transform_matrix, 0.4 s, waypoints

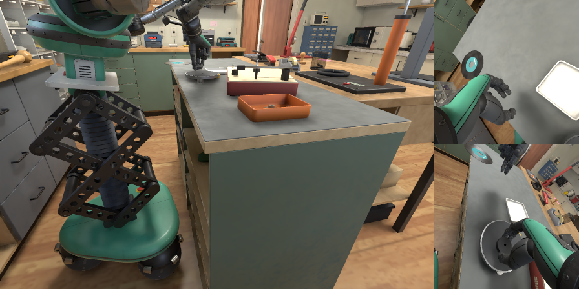R 399 35 918, -1 0 -100, 69 72 0, 32, tips 15 24 124, 24 71 125, 6 70 125, -10 42 56, -22 41 51. L 463 284 975, -19 -35 -92, -41 -82 40, 32, tips 15 -23 124, 24 -70 125, 6 -70 125, -10 -40 66, -21 -39 60. Base. Camera 72 -900 1057, 37 80 -47, 91 -41 1
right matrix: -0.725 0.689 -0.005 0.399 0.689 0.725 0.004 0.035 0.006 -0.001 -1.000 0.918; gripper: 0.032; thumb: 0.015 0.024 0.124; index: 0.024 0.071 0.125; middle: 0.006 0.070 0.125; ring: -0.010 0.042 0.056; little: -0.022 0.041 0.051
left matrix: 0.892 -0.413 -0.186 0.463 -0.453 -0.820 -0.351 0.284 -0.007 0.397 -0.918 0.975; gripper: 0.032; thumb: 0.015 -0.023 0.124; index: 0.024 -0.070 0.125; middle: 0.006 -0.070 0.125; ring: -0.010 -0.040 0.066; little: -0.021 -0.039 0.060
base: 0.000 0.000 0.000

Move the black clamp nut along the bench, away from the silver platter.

right matrix: -0.931 0.365 -0.016 0.375 0.365 0.931 0.004 -0.113 0.016 -0.002 -1.000 0.915; gripper: 0.017; thumb: 0.017 0.047 0.118; index: 0.022 0.058 0.122; middle: 0.006 0.059 0.122; ring: -0.011 0.042 0.056; little: -0.021 0.041 0.051
left matrix: 0.987 -0.129 -0.095 0.437 -0.160 -0.809 -0.565 0.190 -0.004 0.573 -0.819 0.959; index: 0.024 -0.070 0.126
